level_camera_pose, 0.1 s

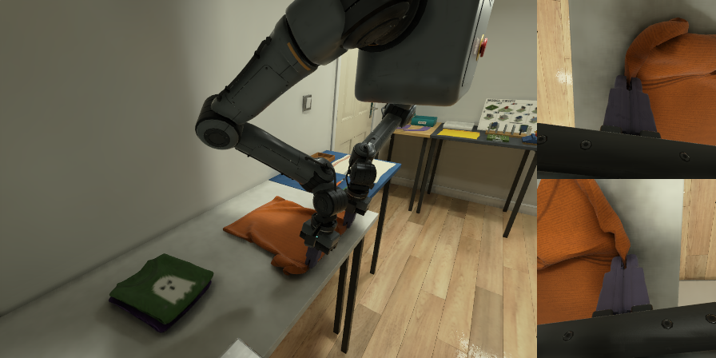R 274 528 808, -9 98 16, 80 17 -58, 4. L 112 529 609, -18 98 6, -72 -17 67, 3. Base. Camera 1393, -1 40 92, 100 3 0
R569632452491598516580517442004 L528632402482598506428483567003 B500500500

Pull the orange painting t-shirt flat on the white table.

R569632452491598516580517442014 L528632402483598506427483567014
